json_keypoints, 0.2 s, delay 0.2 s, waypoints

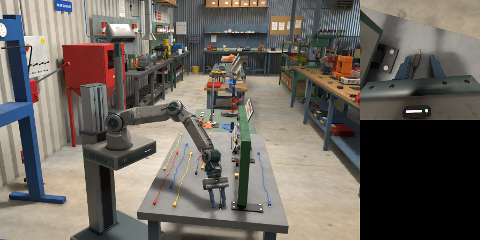R 806 -87 16, 44 -37 -82, -65 -76 0, 40. Base. Camera 1412 -1193 773, -58 77 -28, 80 60 0
{"arm": {"points": [753.7, -42.0, 113.7, 825.7, -63.8, 15.5, 787.1, -109.5, 15.6]}, "base": [0.0, 0.0, 0.000]}

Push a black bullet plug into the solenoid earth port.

{"arm": {"points": [753.3, -41.8, 110.9, 812.0, -78.6, 12.4, 799.1, -93.9, 12.5]}}
